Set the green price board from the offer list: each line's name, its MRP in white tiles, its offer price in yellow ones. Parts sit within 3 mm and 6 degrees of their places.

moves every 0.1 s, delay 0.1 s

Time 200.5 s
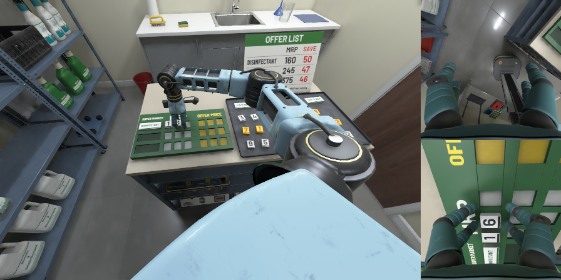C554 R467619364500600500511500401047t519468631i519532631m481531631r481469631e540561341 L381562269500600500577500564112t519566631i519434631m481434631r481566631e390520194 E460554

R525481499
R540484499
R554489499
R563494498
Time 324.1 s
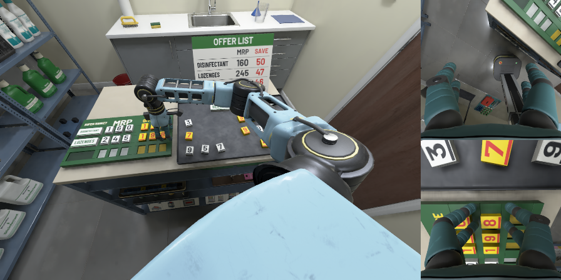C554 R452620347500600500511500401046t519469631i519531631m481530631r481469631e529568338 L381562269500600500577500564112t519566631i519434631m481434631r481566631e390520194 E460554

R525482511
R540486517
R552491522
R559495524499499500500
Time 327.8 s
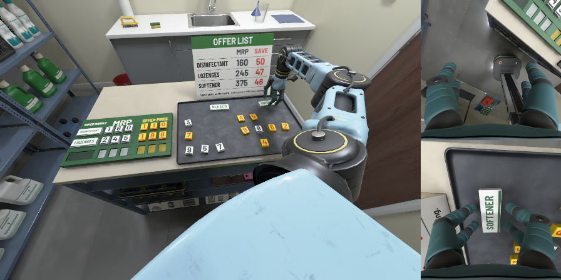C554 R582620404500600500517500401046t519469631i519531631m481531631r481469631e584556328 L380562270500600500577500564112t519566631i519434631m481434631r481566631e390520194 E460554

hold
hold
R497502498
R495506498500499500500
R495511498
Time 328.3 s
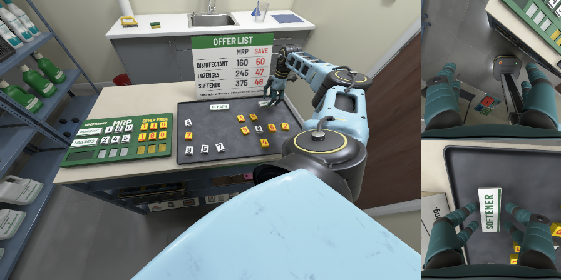C554 R581621404500600500517500401046t519469631i519531631m481531631r481469631e584556328 L380562270500600500577500564112t519566631i519434631m481434631r481566631e390520194 E460554

R497513499
R499509499
hold
hold
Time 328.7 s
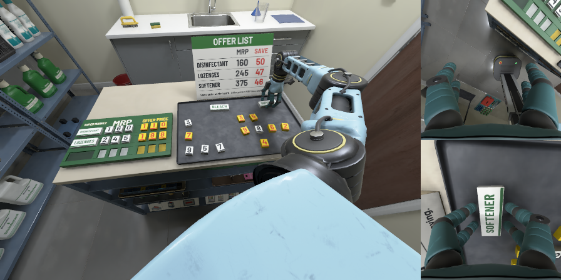C554 R580625404500600499517500402046t519469631i519531631m481531631r481469631e583557328 L380562270500600500577500564112t519566631i519434631m481434631r481566631e390520194 E460554

R500499498
hold
Rt500505500i500495500m500496500r500505500
hold
Ri500495500m500496500r500505500
Rt500503500i500494499m500494500r500506499
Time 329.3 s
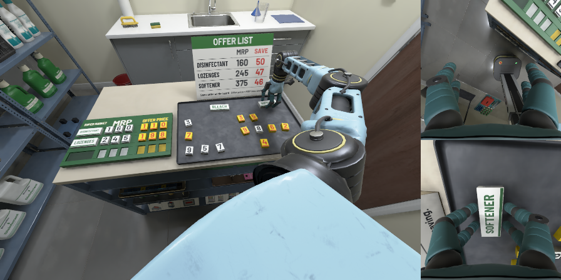C554 R580625404500600500517500402039t519473631i519528631m481528631r481472631e583557328 L380562270500600500577500564112t519566631i519434631m481434631r481566631e390520194 E460554

Rt500511497i500482495m500483496r500517495
Rt500518494i500472489m500473490r500528489
R500497498i500475491m500475491r500526491
R500490498t500513496i500479493m500480493r500521493
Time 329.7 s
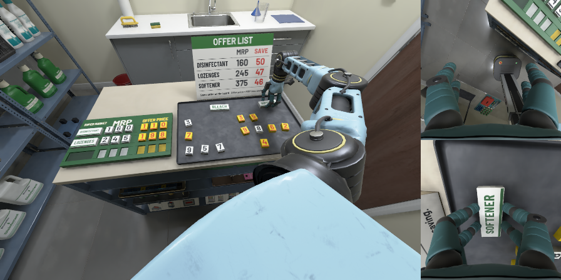C554 R580625404500600500517500402034t519475630i519525631m481525631r481475630e583557328 L380562270500600500577500564112t519566631i519434631m481434631r481566631e390520194 E460554

R497480497t500510498i500482495m500483495r500517495
R487472492t500509498i500484495m500485496r500515496
R474468486t500508498i500485496m500486496r500514496
R459473479t500508498i500487496m500487496r500513496
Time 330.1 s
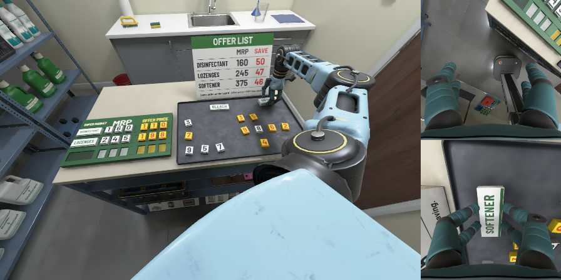C554 R576617402500600500517500402035t519475630i519525631m481525631r481475631e586554326 L380562269500600500577500564112t519566631i519434631m481434631r481566631e390520194 E460554

R448482473m500488497r500512497
R441491470500501500500t500507499i500488497
R439496469
R438499469
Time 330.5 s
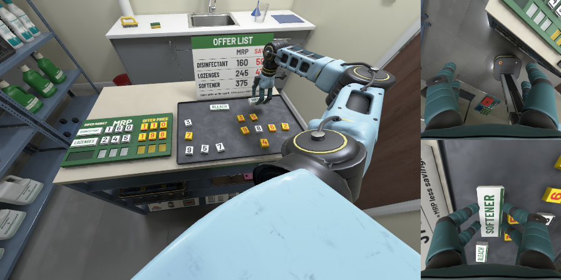C554 R557613393501600500517500401035t519474631i519526631m481526631r481474631e589551323 L380562270500600500577500564112t519566631i519434631m481434631r481566631e390520194 E460554

R439499469
R439499468
R439499468499501501500t500506498i500489497m500490497r500511497e487506512
R438499469i500490498r500510498e483507514
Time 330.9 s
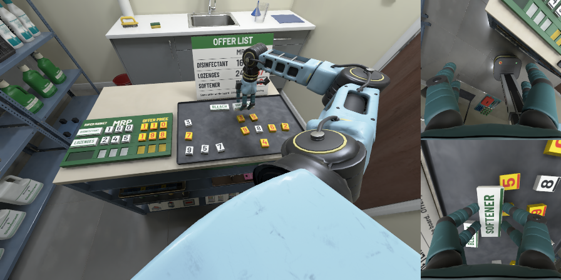C554 R539613384501600500516500401035t519474631i519526631m481526631r481474631e588552325 L381562270500600500577500564112t519566631i519434631m481434631r481566631e390520194 E460554

R438499469m500491498
R439499469500501501500t500507498i500488497m500488497r500512497
R440499469t500509498i500485496m500485496r500515496
R440499470t500510498i500484496r500516496
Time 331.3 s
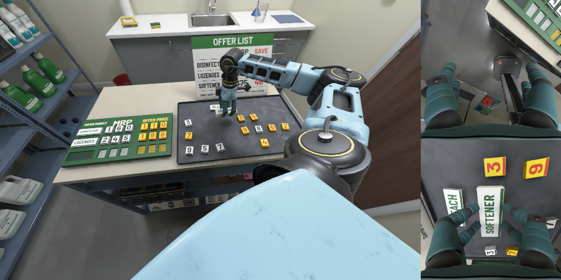C554 R517613373500600500515500401035t519474630i519526631m481526631r481474631e581555330 L381562270500600500577500564112t519566631i519434631m481434631r481566631e390520194 E460554

R439499469
R439499470500501501500t500509498r500515496
R440499469t500508498i500486496m500486496r500514496
R440499470t500507498i500487496m500487496r500512496
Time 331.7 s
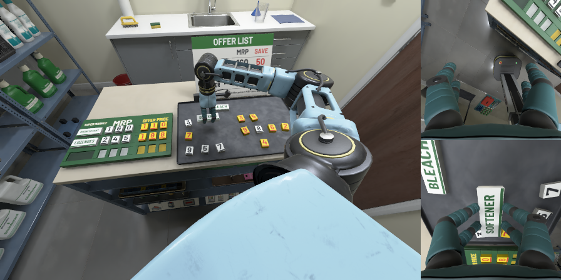C554 R493613362500600500514500401035t519475630i519526631m481526631r481475631e565561337 L381562270500600500577500564112t519566631i519434631m481434631r481566631e390520194 E460554

R440499469i500488497m500488497r500512497
R440499469500501500500r500511497
R441499469t500508498i500487496m500487496r500513496e444505504
R441499470t500509498i500486496m500486496r500514496e443504500
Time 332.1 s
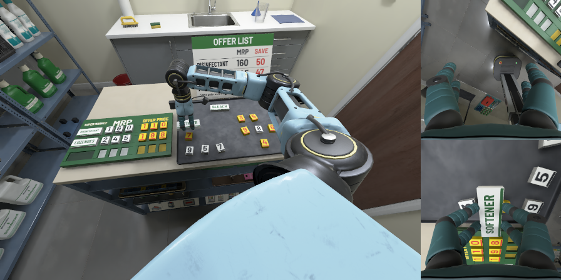C554 R474613353501600500513500401035t519474630i519526631m481526631r481474631e551564340 L381562269500600500577500564112t519566631i519434631m481434631r481566631e390520194 E460554

R441499470500501501500r500515496e443500497
R441499470i500485496e442501492
R440499470
R440499470i500486496r500514496
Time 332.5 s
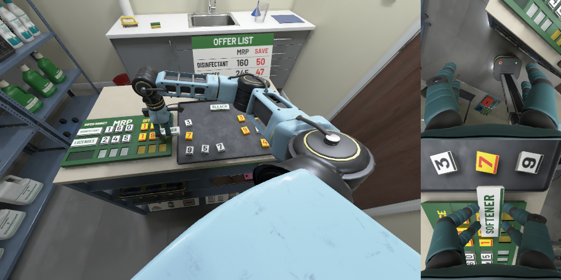C554 R450612341501600500512500401035t519474630i519525631m481525631r481474631e526565338 L381562269500600500577500564112t519566631i519434631m481434631r481566631e390520194 E460554

R441499470
R445499472
R451499475
R461499480
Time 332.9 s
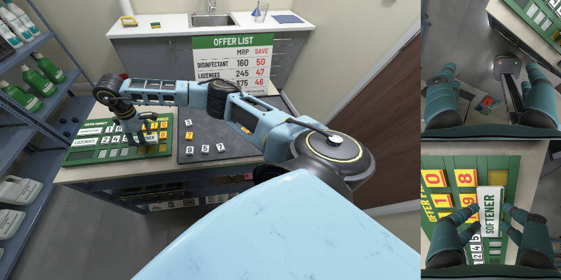C554 R432613333501600500512500401035t519474630i519525631m481525631r481474631e510564332 L381562269500600500577500564112t519566631i519434631m481434631r481566631e391520194 E460554

R473499486
R486500493
R495500498
R500499500500501501500
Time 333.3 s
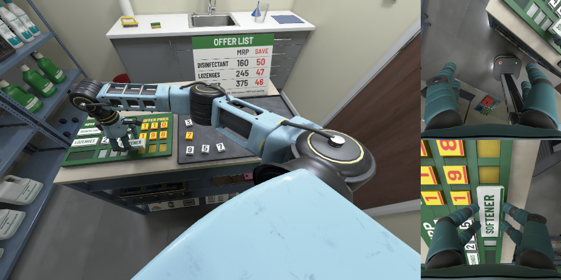C554 R422613328501600500512500401035t519474630i519525631m481525631r481474631e499562325 L381562269500600500577500564112t519566631i519434631m481434631r481566631e391520194 E460554

hold
hold
B500501500
B504506500
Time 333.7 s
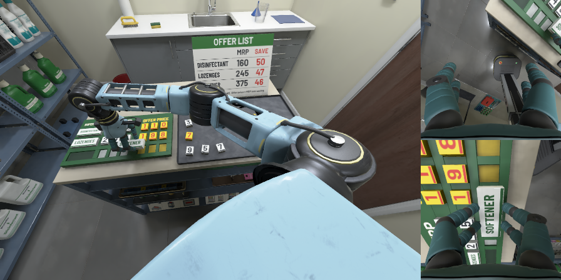C554 R422612328500600500511500401035t519474630i519525631m481525631r481474631e499562324 L381562269500600500577500564112t519566631i519434631m481434631r481566631e391520194 E460554

B511516500
B519528500
B526539500
B531546500
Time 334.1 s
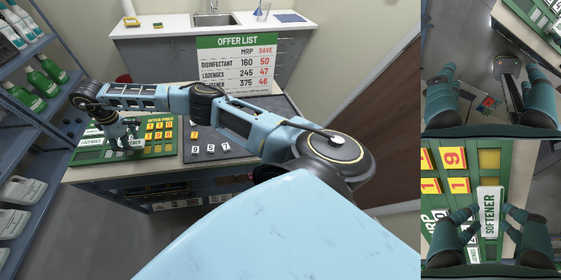C554 R421612328500600499511500401035t519474630i519525631m481525631r481474631e496562324 L380562270500600500577500564112t519566631i519434631m481434631r481566631e389520194 E460554

B534550500
B534552500
B533550499
B530545499
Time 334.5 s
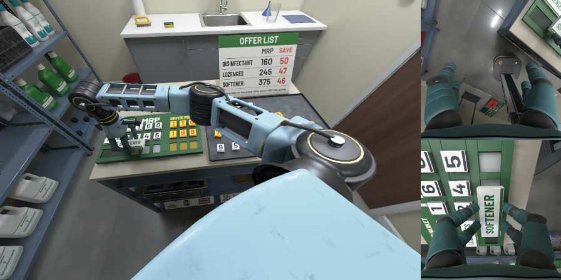C554 R422613328500600500511500401035t519474630i519525631m481525631r481474631e499562325 L381562269500600500577500564112t519566631i519434631m481434631r481566631e391520194 E460554

B525537500
B518527500
B511516500
hold
